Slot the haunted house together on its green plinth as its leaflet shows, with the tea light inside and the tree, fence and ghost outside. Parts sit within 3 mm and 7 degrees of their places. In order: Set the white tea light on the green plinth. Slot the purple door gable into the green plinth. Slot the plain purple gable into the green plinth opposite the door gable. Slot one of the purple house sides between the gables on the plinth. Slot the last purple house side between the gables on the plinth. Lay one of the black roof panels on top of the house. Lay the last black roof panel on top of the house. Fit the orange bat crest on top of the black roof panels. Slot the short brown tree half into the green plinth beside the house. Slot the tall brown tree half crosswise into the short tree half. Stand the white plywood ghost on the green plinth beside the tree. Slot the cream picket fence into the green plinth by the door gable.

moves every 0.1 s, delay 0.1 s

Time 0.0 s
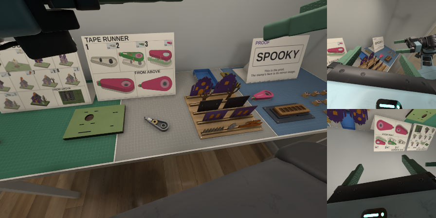C549 R548513311452549573419509441110e642520256 L493504299578508562563489423110e393551268

hold
R500498500 L500498500e498495498
R500493499e500492497 L500492499e493485495
R500486499e501485495 L501486498501500500500e491475492
R500479499501500500500e501478493 L500480498e491469491
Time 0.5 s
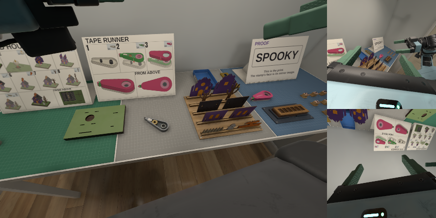C550 R548512311452549573420509441110e642519255 L493503300578507562563489423110e390547266

R501474499e500473491 L500474498e493465491
R501475499e500473491 L500475499e495467491
R500478499e501475493 L501478500e496471491
R500480499e501476494 L500479500501500500500e496473491
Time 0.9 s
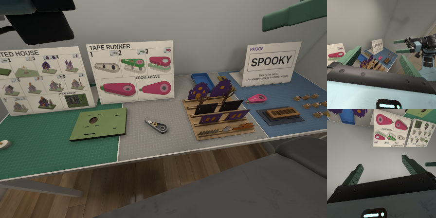C549 R548511314452548574420510441110e641517255 L492502302578507562563489423110e387543266

R500481499501500500500e501477494 L500481499e496475491
R500480499e501476492 L500480499e497475491
R500479499e501474491 L500479499500500501500e498473490
R501480499e501474492 L500480499e498474489
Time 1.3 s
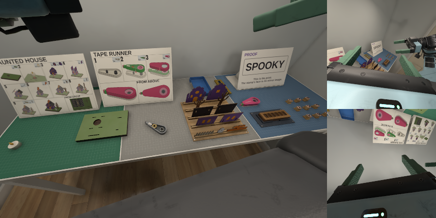C549 R547511317452548574420510442110e640518256 L491503305578507562563490423110e385543266

R501478499e501472491 L501479499e498473487
R500478499e501469489 L501479499e497472485
R500479500500500501500e501468487 L500479499501500500500e497472484
R500480500e500467486 L499480500e498472483
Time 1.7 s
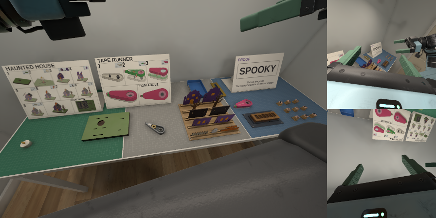C549 R544514324452547574420510441110e638515258 L489505312578507562563491423110e381540267

R500482501e499465486 L500482501499500500500e499472482
R500486502499500499500e498464486 L499486503e499475479
R499494503e498468489 L499494505499500499500e499482480
R499501504498500500500e498483495 L498502505498500499500
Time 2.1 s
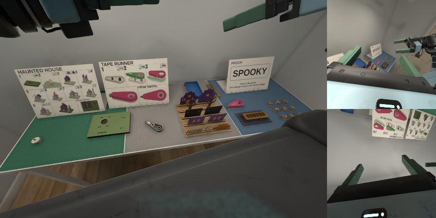C549 R541518335452548574420510441110e635510262 L486509324578507562563490423110e378540269

R499503504 L498504504
R500502502
hold
hold
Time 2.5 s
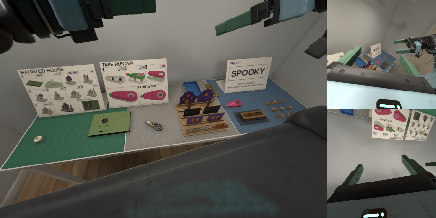C550 R541519337452549573420509441110e634509263 L485510325578507562563488423110e378540268

hold
B501502499
B504506498
B508511497
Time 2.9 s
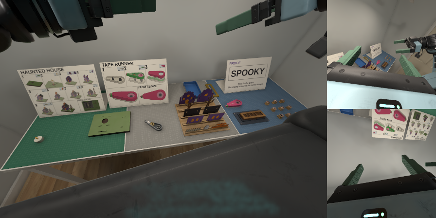C549 R541519337452549573420509441110e633509263 L485510325578508562563489423110e377540269

B512515496
B515519495
B517523494
B519527493
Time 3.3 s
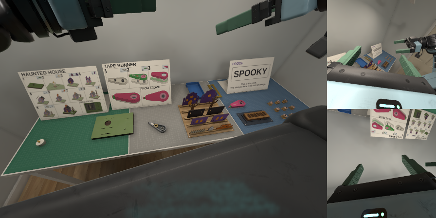C550 R541519337452549573420509441110e634509263 L485510325578508562563489423110e377540269

B521529492
B524532492
L499500501 B526534491
B527535491
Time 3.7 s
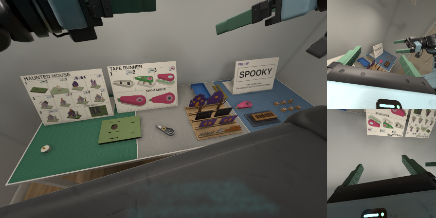C549 R541519337452549573420509441110e636509263 L485510325578507562563489423110e380540268

B527536490
B527537490
B527537490
B527536490
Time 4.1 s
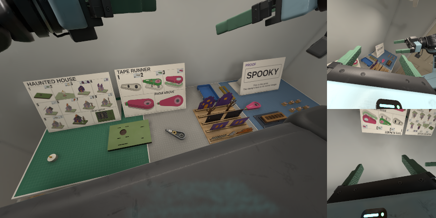C549 R541519337452549573420509441110e636509263 L486510325578507562563489423110e380540267

B526535491
B525533491
B523530492
B520528493
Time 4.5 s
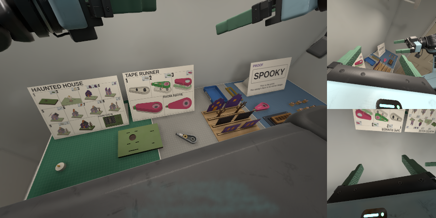C550 R541519337452549573420509441110e635509263 L486510325578507562563489423110e378540269

B518525493
B515521494
B513517495
B509512497
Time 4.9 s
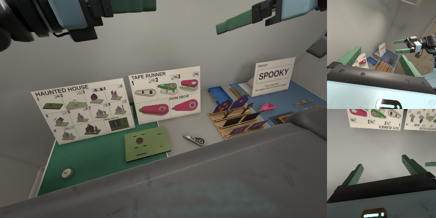C550 R541519337452549573420509441110e635509263 L486510325578507562563489423110e378540269

B506508498
hold
hold
hold
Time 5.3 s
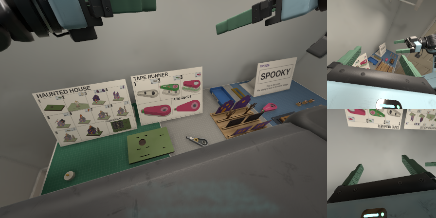C550 R541519337452549573420509441110e634509263 L486510325578507562563489423110e378540269

hold
hold
hold
hold
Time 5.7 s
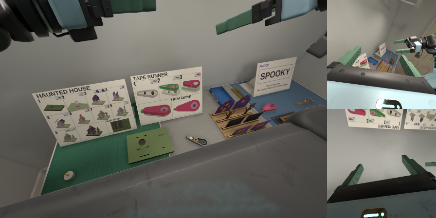C550 R541519337452549573420509441110e634509263 L486510325578507562563489423110e378540269

hold
L491503496498499502500
L480508493495498504500
L474513492492497507500
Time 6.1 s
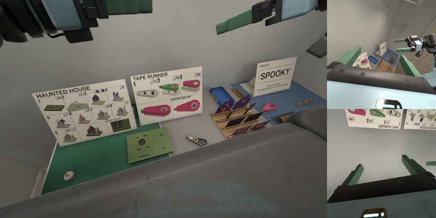C550 R541519337452549573420509441110e634509263 L481512324577512563564488424110e374539265

L474519494489496509496
L478522497487495510500
L481523499486494511495
L482523500487493511500
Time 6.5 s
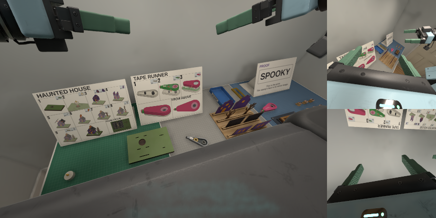C549 R541519337452549573420509441110e634509263 L471521322569534564572484432103e370535258

L482524500487492511495
L481524499487491511500
L481524499488491511496
L481525500488490510500
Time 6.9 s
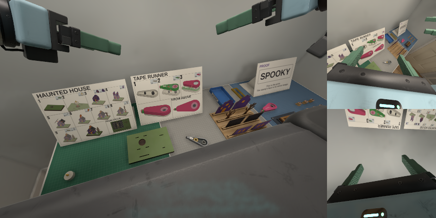C549 R541519337452549573420509441110e634509263 L463531322553556563582485445094e370531257

L481525500488489510495
L480526500489489510500
L479528499489489509494
L477529498489487508500
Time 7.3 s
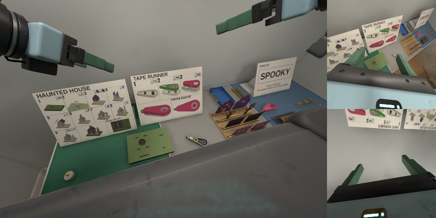C549 R541519337452549573420509441110e634509263 L454543321534573559592489461083e370529257

L476530497490486508493e499497498
L475532497491486507500e498499497
L474533497492486506493
L472536496492484505500
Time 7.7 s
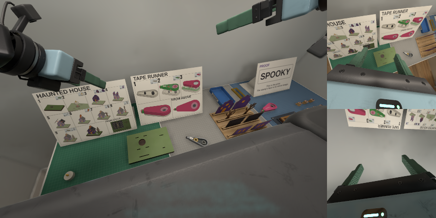C549 R541519337452549573420509441110e634509263 L445555320516583554598494480070e370528256

L471538494493483504492
L470540493494483503500
L469541492494483501500
L469542491495483500500
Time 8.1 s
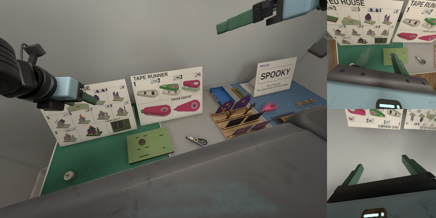C549 R541519336452549573420509441110e634509263 L430574317497589546600498510061e366536252

L469543490495483500500
L470543488496482499500
L470542486497482499500e491515480
L471543483497482499500
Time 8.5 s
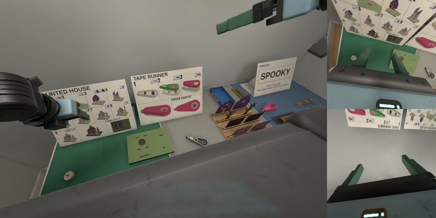C550 R541519337452549573420509441110e634509263 L418591312488591539595498533061e363542247

L473542481497482499500
L474543478497482499500
L476540475498482499500
L478538470499482500500
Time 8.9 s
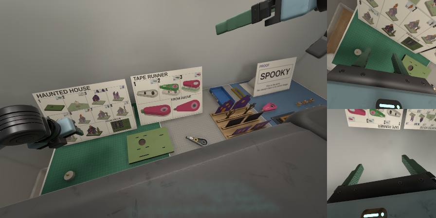C550 R541519337452549573420509441110e634509263 L406610303480593531582499557061e360550238

L480537467500482501500
L481536465501483502500
L483535465501484503500
L485534470501487503500
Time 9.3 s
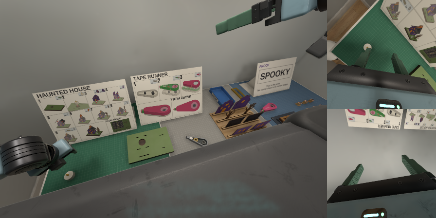C549 R541519337452549573420509441110e634509263 L397628287470592524562500579061e358557225

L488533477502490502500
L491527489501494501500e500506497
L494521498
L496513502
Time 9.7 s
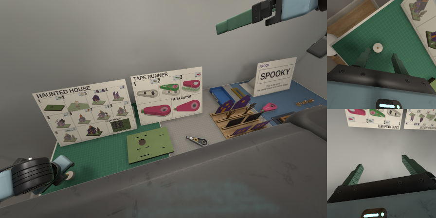C549 R541519336452549573420509441110e634509263 L393640280466591522553500585061e358560222

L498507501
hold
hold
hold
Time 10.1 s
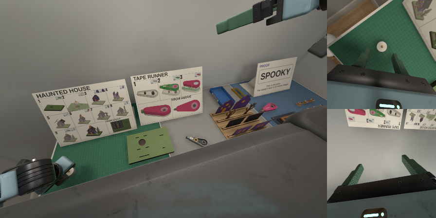C549 R541519336452549573420509441110e634509263 L392642281466591522554500584061e358561223

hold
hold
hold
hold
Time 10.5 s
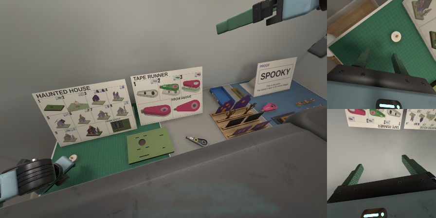C549 R541519336452549573420509441110e634509263 L392642281466591522554500584061e358561222

L498498504500503500500
L496495507499508500500
L495494508499512499500
L495494508500515499500
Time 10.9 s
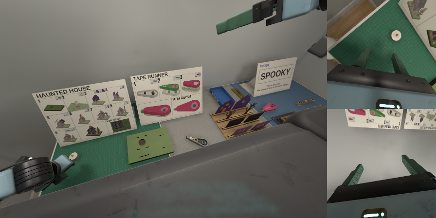C550 R541519336452549573420509441110e634509262 L391640283469592524562500578061e357559221

L495492508500516500500
L495490508500516500500
L496494506501514500500
L497500505501511501500
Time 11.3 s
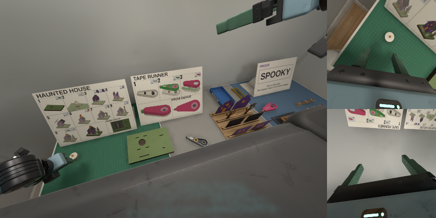C549 R541519336452549573420509441110e634509263 L389637286476592531579500562061e357556215

L497508504501506501500
L497514505
L498512503
L499507502
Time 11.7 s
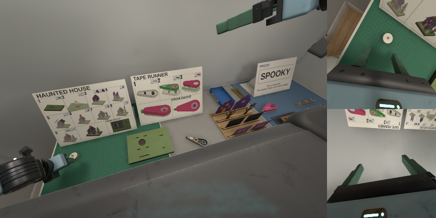C549 R541519336452549573420509441110e634509263 L388641288477591533582500557061e357557216

hold
hold
hold
L499493510503500502500
L498487520505500504500
